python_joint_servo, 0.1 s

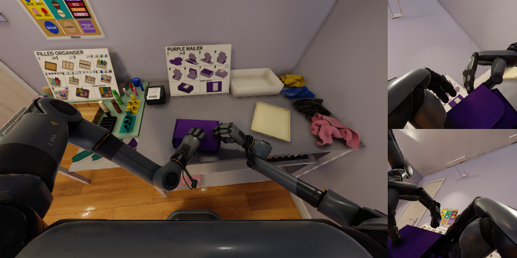R joints 4 53 -44 99 3 48 45, 472 -97 96, 29 87 -39, 26 32 91, 1, tips 16 30 122, 24 47 123, 6 48 125, -12 46 120. L joints 73 45 -126 121 -48 -81 133, 435 -27 91, 66 -36 -66, -58 32 -75, 59, tips 17 -8 124, 27 -84 125, 6 -83 124, -16 -84 121. Torso joints 603. Base. Head 0 53. Camera 123 0 590, 61 0 -79, 0 -100 0
right.servo_j([0.072, 0.930, -0.773, 1.720, 0.055, 0.837, 0.782])
right.gripper.move(0.001)
right.move_thumb(0.016, 0.030, 0.122)
right.move_index(0.024, 0.047, 0.123)
right.move_middle(0.006, 0.048, 0.125)
right.move_ring(-0.012, 0.046, 0.120)
left.servo_j([1.278, 0.787, -2.202, 2.104, -0.835, -1.422, 2.321])
left.gripper.move(0.059)
left.move_thumb(0.017, -0.008, 0.124)
left.move_index(0.027, -0.084, 0.125)
left.move_middle(0.006, -0.083, 0.124)
left.move_ring(-0.016, -0.084, 0.121)
torso.move(0.603)
base.move(0.000, 0.000, 0.000)
head.move(0.000, 0.919)

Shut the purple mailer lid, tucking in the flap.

right.servo_j([0.085, 0.952, -0.781, 1.740, 0.070, 0.791, 0.843])
right.gripper.move(0.000)
right.move_thumb(0.021, 0.066, 0.105)
right.move_index(0.021, 0.030, 0.113)
right.move_middle(0.006, 0.031, 0.113)
right.move_ring(-0.012, 0.042, 0.118)
left.servo_j([1.307, 0.807, -2.184, 2.134, -0.783, -1.382, 2.301])
left.gripper.move(0.055)
left.move_thumb(0.017, -0.012, 0.124)
left.move_middle(0.006, -0.084, 0.124)
